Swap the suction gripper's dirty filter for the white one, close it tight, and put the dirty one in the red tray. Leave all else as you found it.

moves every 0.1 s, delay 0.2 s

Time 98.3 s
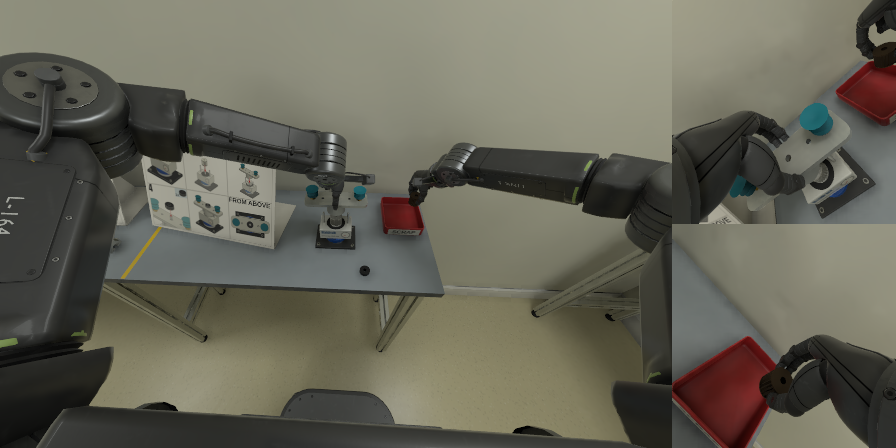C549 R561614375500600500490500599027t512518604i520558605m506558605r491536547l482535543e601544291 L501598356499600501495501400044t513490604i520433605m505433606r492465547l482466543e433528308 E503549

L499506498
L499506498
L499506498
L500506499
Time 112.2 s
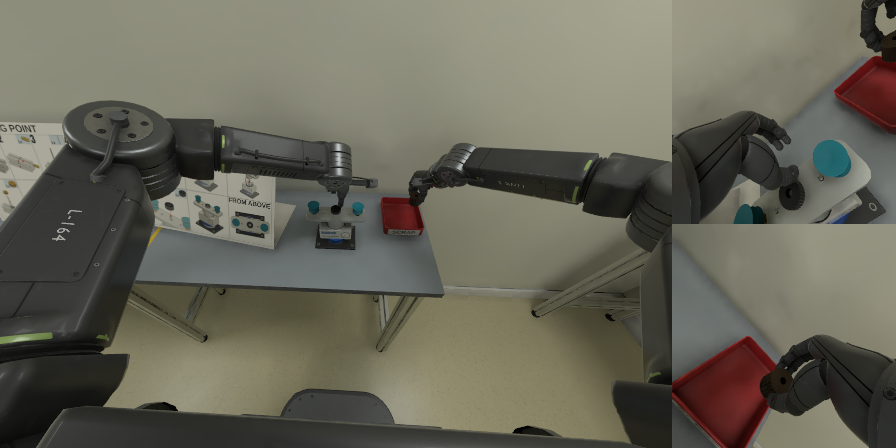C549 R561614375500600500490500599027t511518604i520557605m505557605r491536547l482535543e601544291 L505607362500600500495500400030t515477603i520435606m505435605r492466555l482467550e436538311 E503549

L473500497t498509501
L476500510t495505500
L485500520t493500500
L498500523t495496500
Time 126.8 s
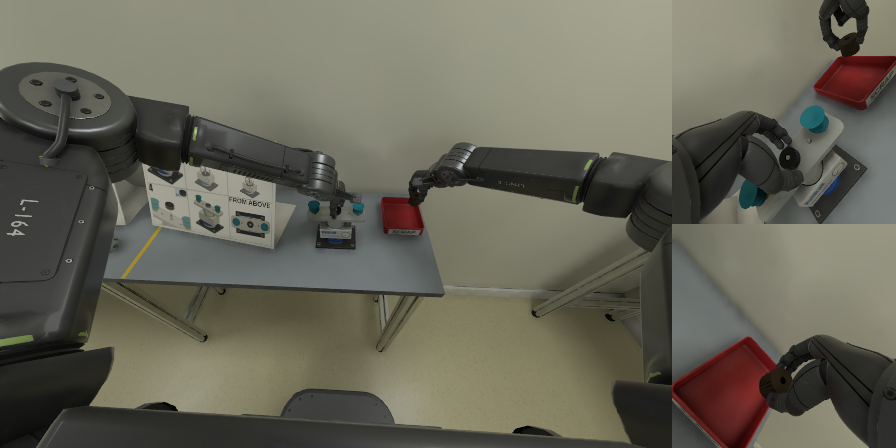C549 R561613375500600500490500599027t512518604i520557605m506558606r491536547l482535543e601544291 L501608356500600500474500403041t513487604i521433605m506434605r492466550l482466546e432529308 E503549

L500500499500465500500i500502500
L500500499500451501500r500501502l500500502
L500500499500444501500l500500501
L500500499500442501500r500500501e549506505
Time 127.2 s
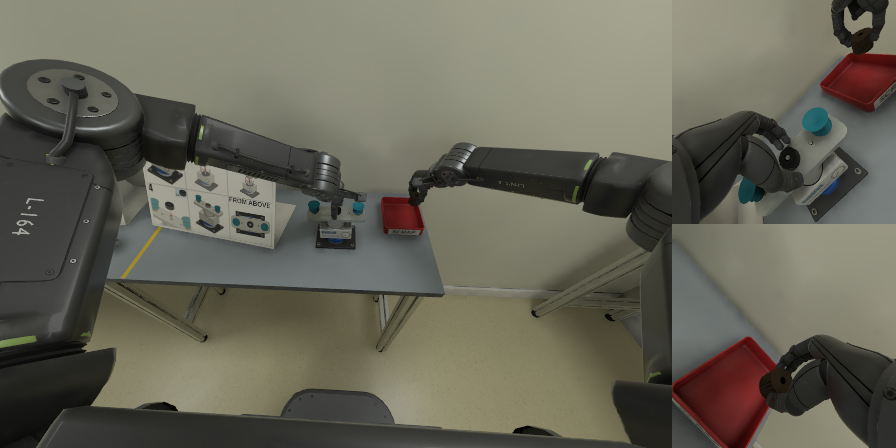C549 R561613375500600500490500599027t512518604i520557605m506558606r491536547l482535543e601544291 L501608356500600499496499400039t513486604i520435605m506435605r492466554l482467549e438529309 E503549

L499500498500443501500e555499500
L499500498501457501500e546495497
hold
hold
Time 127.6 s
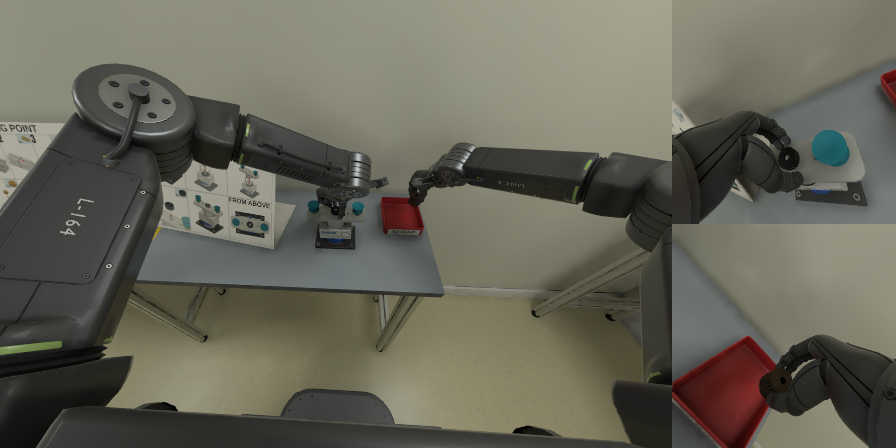C549 R561614375500600500490500599027t512518604i520557605m506558606r491536547l482535543e601544291 L501608356501600499556499417038t513486604i520436605m506435605r492466555l482467550e453529310 E503549

hold
L499499499500499500500
hold
hold
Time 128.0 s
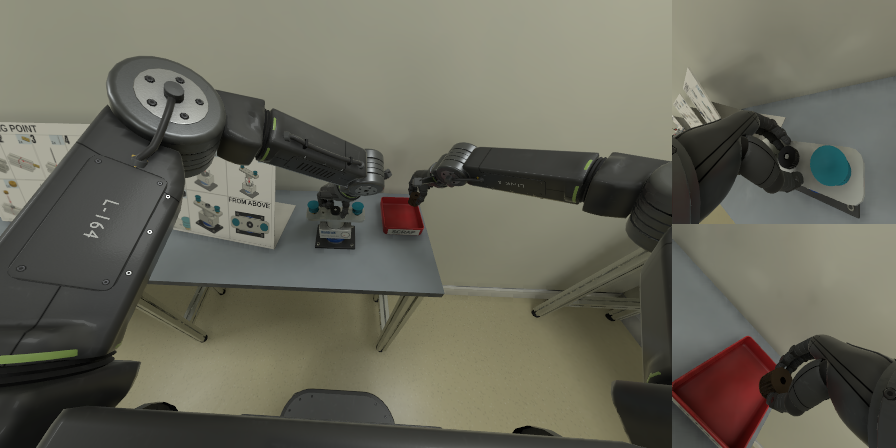C549 R561613375500600500490500599027t512518604i520557605m506558606r491536547l482535543e601544291 L501608356500600500568500426038t513486604i520436605m506435605r492466555l482467550e456529309 E503549

Lt500495500i500504500m500505500
Lt500490500i500510500m500511500
Lt500488500i500511500m500512500
Lt500493499i499503500m500503499
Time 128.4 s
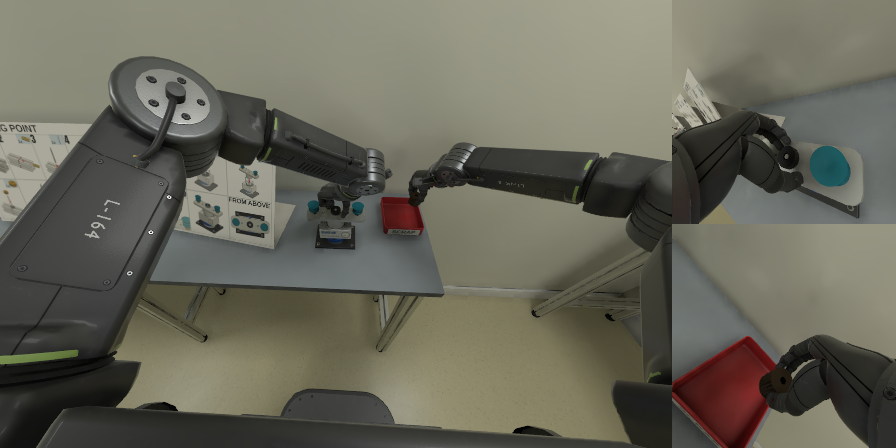C549 R561614375500600500490500599027t512518604i520557605m506558606r491536547l482535543e601544291 L501608356500600499568500426034t513484604i520438605m506437605r492466555l482467550e456529309 E503549

Lt502485495i498506498m499507496r500500498l500499498
Lt503472487i498512495m499513493l501500498
L499499498500505500500t503472487i498514495m499514493r500500497l501500498
L498499499500515500500t502479492i499513496m500513495l501500498
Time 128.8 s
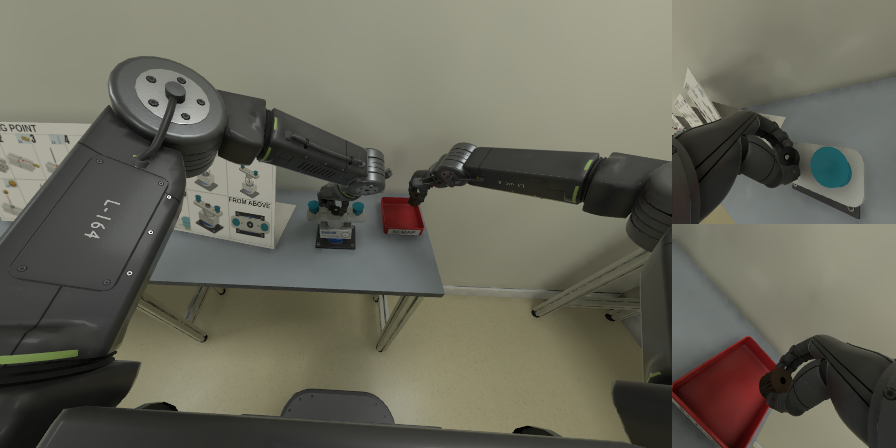C549 R561614375500600500490500599027t512518604i520557605m506558606r491536547l482535543e601544291 L501608356500600499568500426021t513476604i520443605m505442605r492466554l482467549e457529309 E503549

L498498499500526500500r500500498
L498498499500532500500m500513496r500500498l500500498
L499499499500535499500t499478492i498512497m499512496r500500498l500500498e470501501
L499499498500535499500t497478492i498511497r500500498e463509502
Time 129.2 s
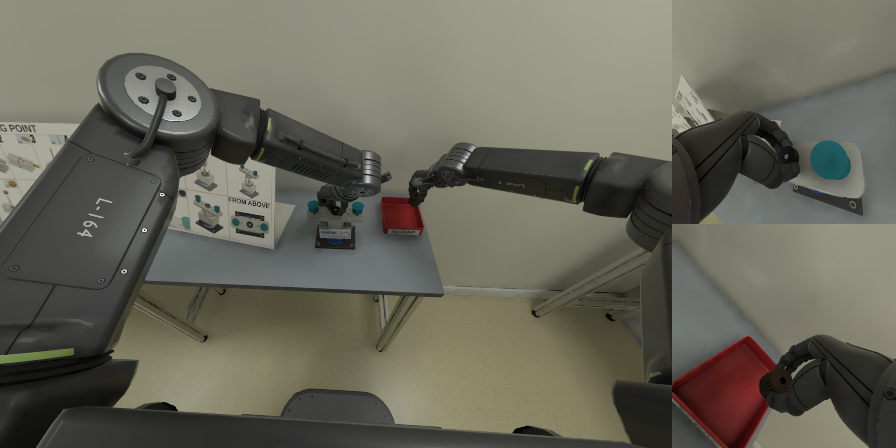C549 R561613375500600500490500599027t512518604i520557605m506558606r491536547l482535543e601544291 L501608356500600499554500416020t516476604i520444605m505443604r492466552l483467547e452527309 E503549

L499499498500536499500t496474489i498512496m500512495r500500498l500499498e460514502
L499499499500535499500t495472487i498514495m501514494r500499498
L499499499500532499500t494470485i498517494m501516493
L498499498500491500500t492471486i498516495l500499499e510499501
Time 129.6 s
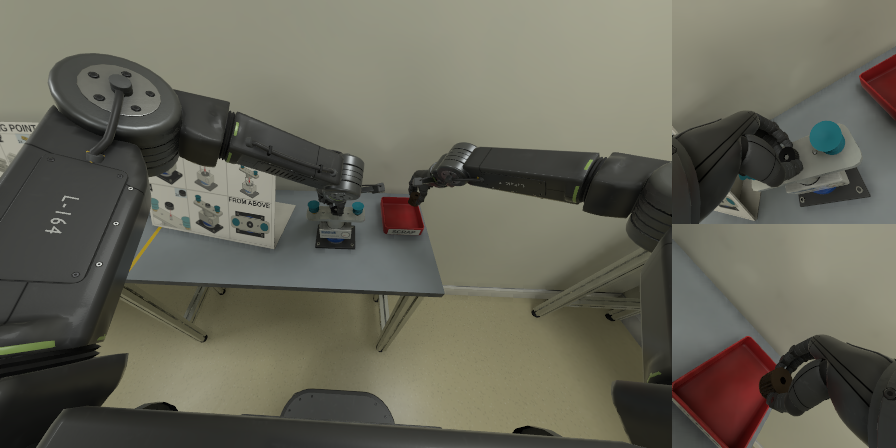C549 R561613375500600500490500599027t512518604i520557605m506558606r491536547l482535543e601544291 L501608356500600499517499401018t520474603i520444605m504444605r492466549l482466544e440530309 E503549

Li499512496r500499499
Lt490474487
Lm499518492
hold
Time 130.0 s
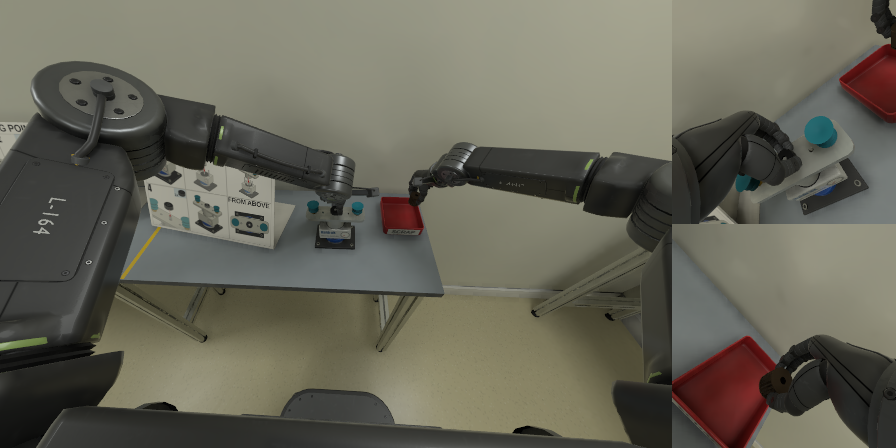C549 R561614375500600500490500599027t512518604i520557605m506558606r491536547l482535543e600544291 L502608356500600499516499401013t519472603i520448604m505443605r492465548l482465543e441529309 E503549

Lt495485494i499505498m500511496
Lt500499500i500501500m501501500
L495498498t500501500i500499500m501499500
Lt500501500i500499500m500499500
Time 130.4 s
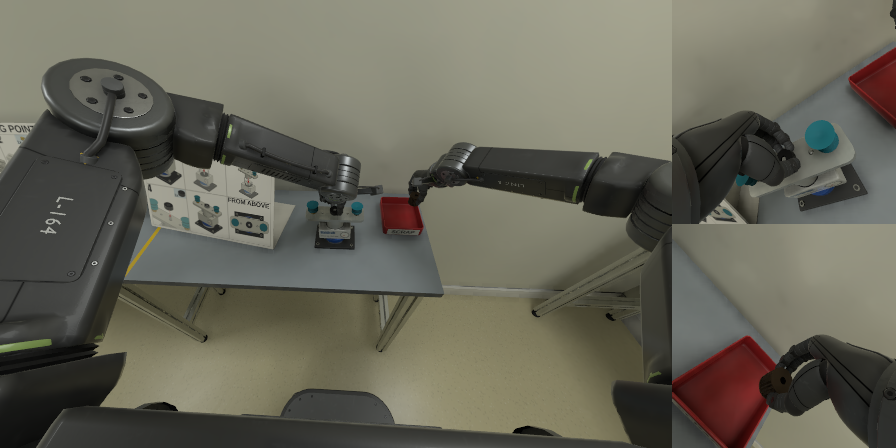C549 R560614375500600500490500599027t512518604i520557605m506558606r491536547l482535543e600543291 L502608356500600499519499402014t518472603i521448604m505442605r492465547l482465543e441529309 E503549

L496498499t498501500i499499500m500499500
Lt498502500i499499500m500498500
Lt496510500i499492500m500493499r500500501l500501502
Lt493512500i499490500r500501505l500501503
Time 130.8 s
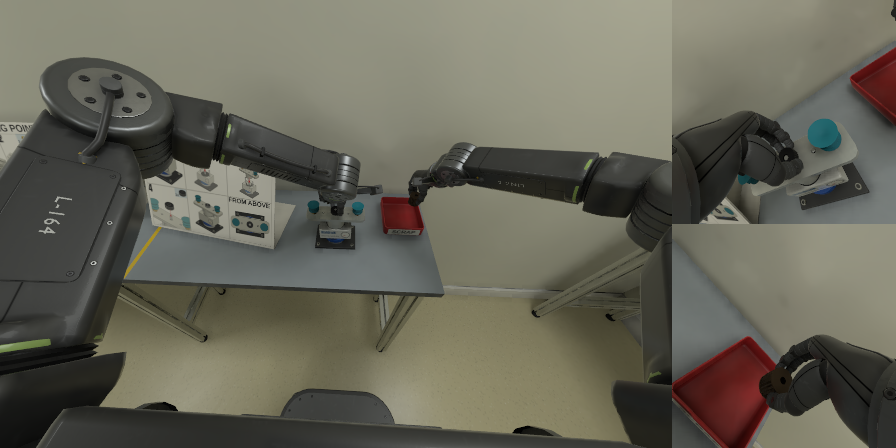C549 R561613375500600500490500599027t512518604i520557605m506558606r491536547l482535543e601544291 L502608356500600499519499402020t520475604i521444605m505440606r492465547l482465543e442529309 E503549

L498499499500499500500t493511500i498490500m500497500
Lt496504500i499497500r500501503l501501504
L500500499500498500500r500500502
L500500499500484500500t500499501m500501500l500501503
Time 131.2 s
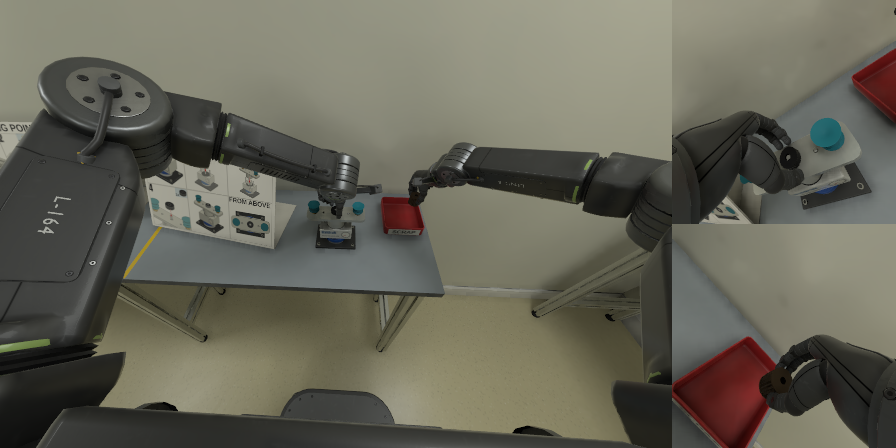C549 R561613375500600500490500599027t512518604i520557605m506558606r491536547l482535543e601544291 L501607356500600499519499402040t513487604i520434605m505434605r492466552l482466546e442529310 E503549

L499501499500468500500r500500502e528505503
L499501499500455501500e543502501
L500501498500451501500r500500502l500500501e552497497
L500500498501462501500
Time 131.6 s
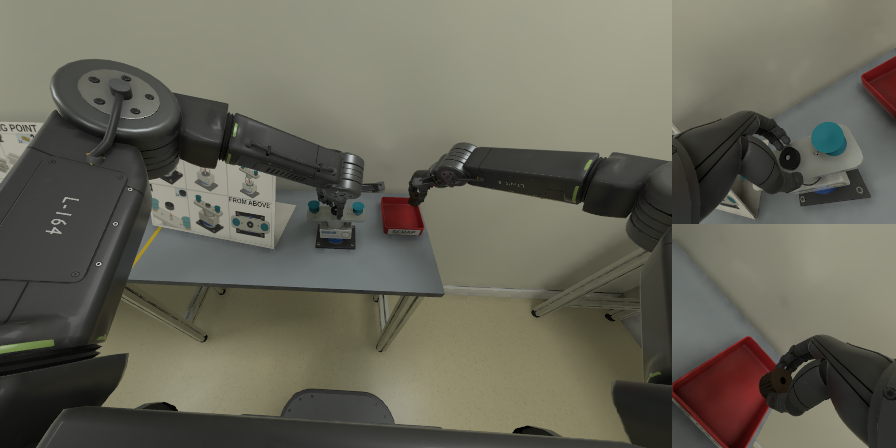C549 R561613375500600500490500599027t512518604i520557605m506558606r491536547l482535543e601544291 L501608356500600499539499408039t512486605i520435605m505435605r492466554l482467549e449529310 E503549

hold
hold
L498499499
L499499499500499500500
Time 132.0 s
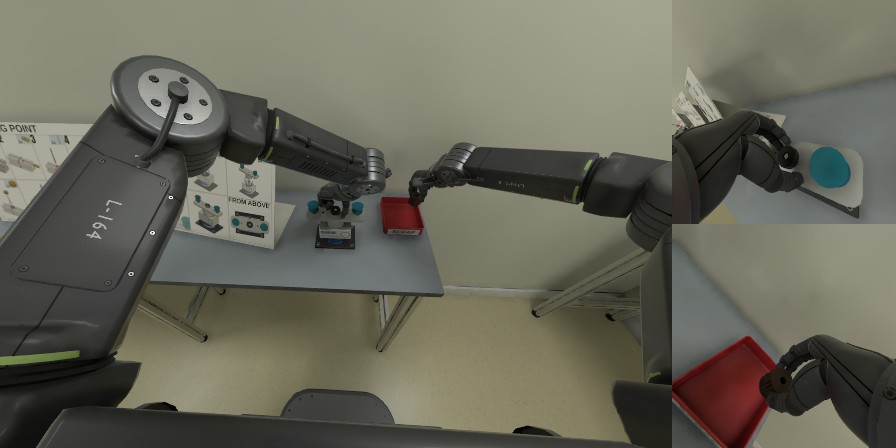C549 R561614375500600500490500599027t512518604i520557605m506558606r491536547l482535543e601544291 L501608356500600499571500430039t512486605i520435605m505435605r492466555l482467550e458528309 E503549

hold
hold
Lt500495500i500504501m500505500
Lt500489500i500510501m500511500
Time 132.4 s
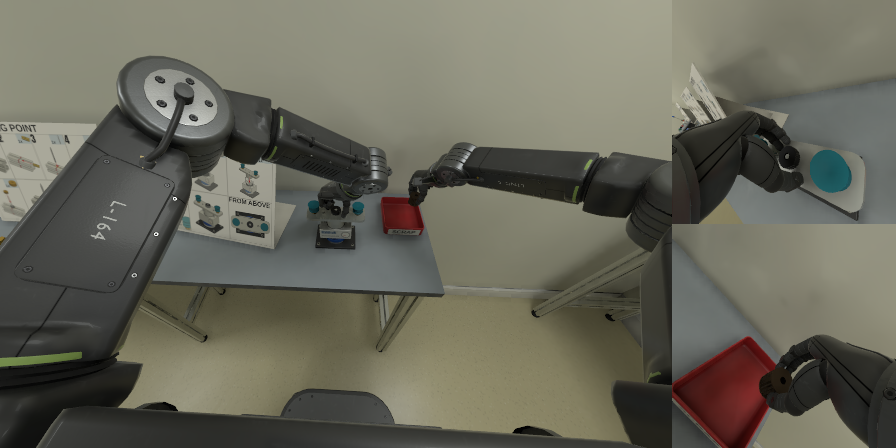C549 R561613375500600500490500599027t512518604i520557605m506558606r491536547l482535543e601544291 L501608356500600499572500431039t512486605i520435605m505435605r492466555l482467550e459529309 E503549

Lt500488500i500512500m500512500
Lt501492498i500504499m500504499
Lt502484494i499507497m500507496r500500498l501499498
Lt503471487i498512495m500513493
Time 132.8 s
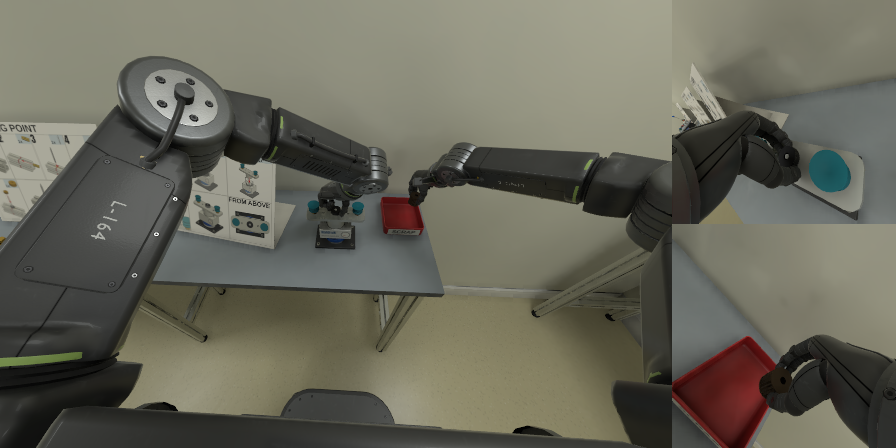C549 R561613375500600500490500599027t512518604i520557605m506558606r491536547l482535543e601544291 L501608356500600499572500431023t512478605i520443606m505443606r492466555l482467550e459529309 E503549

L499499499500505500500t504469485i498515494m499516492r500500497
L499499499500516500500t502474490i498514496m499515495l500500498e492494499
L499499499500526500500t502479492i499512496m500513495r500500498l500500498
L499499499500532499500t501478492i499512497m501512496r499500498
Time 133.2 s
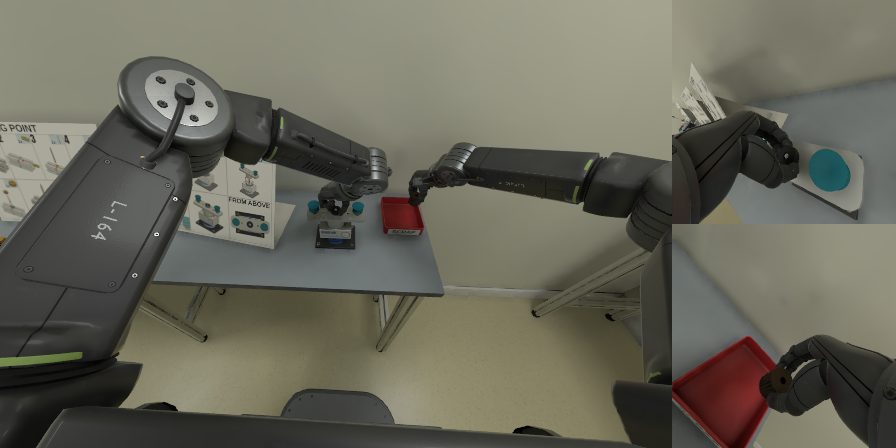C549 R561613375500600500490500599027t512518604i520557605m506558606r491536547l482535543e601544291 L501608356500600499570500429019t513475603i520443605m504443604r492466553l483466548e457528309 E503549

L499499499500534499500t500476490i499513496m501512495r499500498l500500498e469499501
L499499499500535499500t498472488i498515495m500514494r500500498e462510504
L499499499500536500500t498470486i498515495m500515493r500500498l500500498
L499499499500536499500t497469485i498515495m500516493r500499498
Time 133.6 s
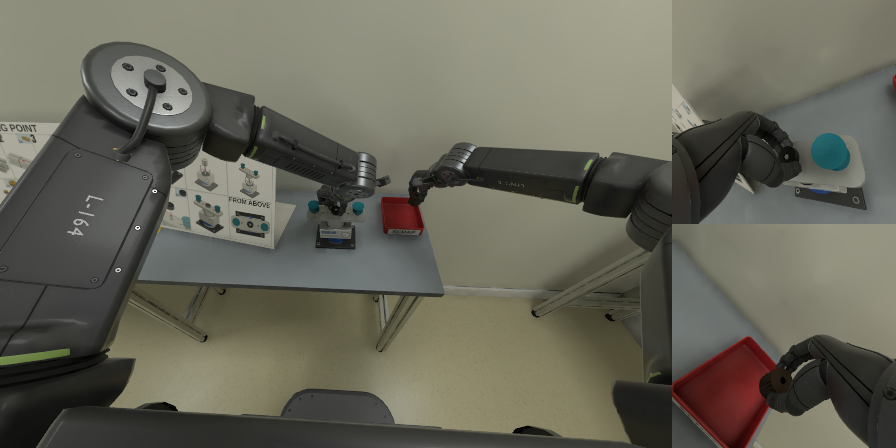C549 R561613375500600500490500599027t512518604i520557605m506558606r491536547l482535543e601544291 L501608356499600499542499409019t517475604i520444605m504444605r491466551l482466546e449526309 E503549

L499499499500532499500t495470485i498515495l500499498
L499499498500525499500t493470485m501516493r500499498
L497499498500518500500t492472486i498512496m501517492
Rt503515497i499493499 L496499498500514500500t491475487m501518491r500499499l500499499
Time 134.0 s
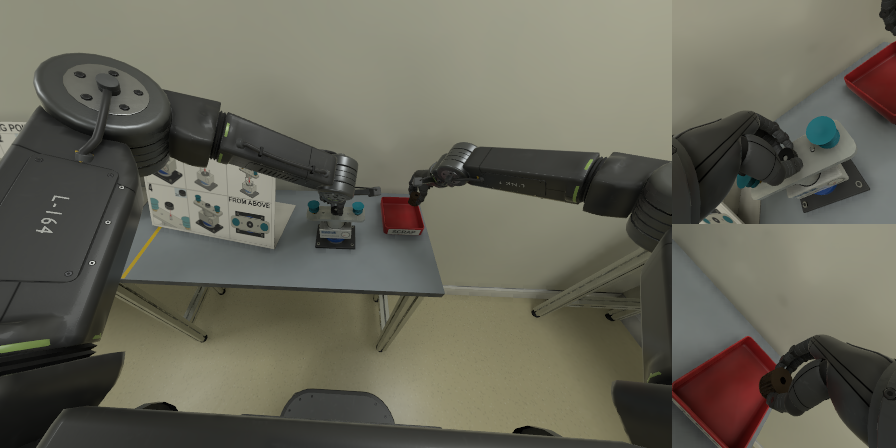C549 R561613375500600500490500599027t512518604i520557605m506558606r491536547l482535543e601544291 L502608356499600499505499400013t520471603i520448604m503444605r492465548l482466544e439528309 E503549

L495499498500512499500
Rm499493497 L495499499500512499500t489476487
L494499499500509500500t488479489i498507497m499519491
Rt500514497i499492498 L493499499500506500500t497478488i498507497m499516493
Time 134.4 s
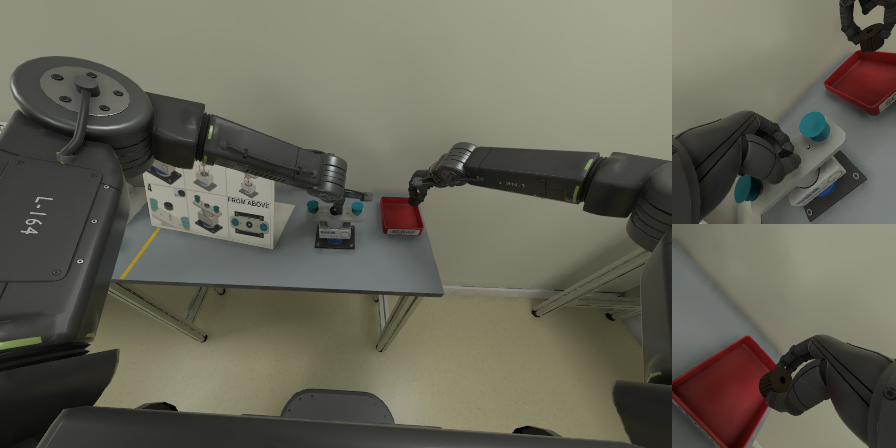C549 R560614375500600500490500599027t514518604i520558606m506558606r491536547l482535543e600543291 L502608356499600500487499401007t520467601i520452603m505444605r492464547l482465543e434529308 E503549

Lt497476487i498510496m500519492
hold
Lt495486493i499511496m500519492
Lt494490495i499510496m499517493
